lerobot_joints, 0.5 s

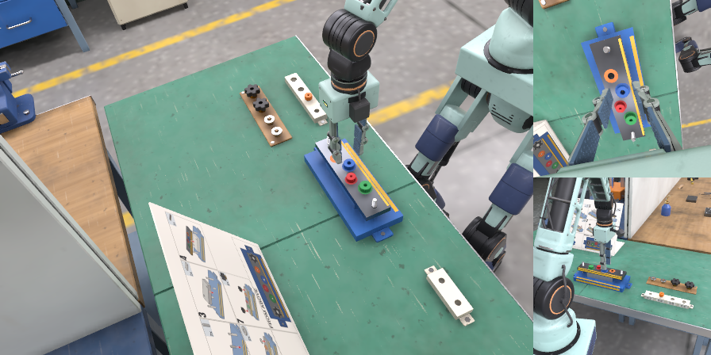R joints 24 25 19 108 -10 48 -76, 486 -70 109, 1 0 -100, -97 25 -1, 38. Torso joints 328. Camera 927 397 841, -28 -56 -78, -79 59 -13
{"j1.pos": 24.1, "j2.pos": 25.1, "j3.pos": 18.8, "j4.pos": 108.1, "j5.pos": -10.5, "j6.pos": 48.2, "j7.pos": -75.8, "grip.pos": 28, "t1.pos": 328.2}

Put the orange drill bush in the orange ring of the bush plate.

{"j1.pos": 36.9, "j2.pos": 22.7, "j3.pos": 16.8, "j4.pos": 109.8, "j5.pos": -8.3, "j6.pos": 48.6, "j7.pos": -91.6, "grip.pos": 28, "t1.pos": 328.2}
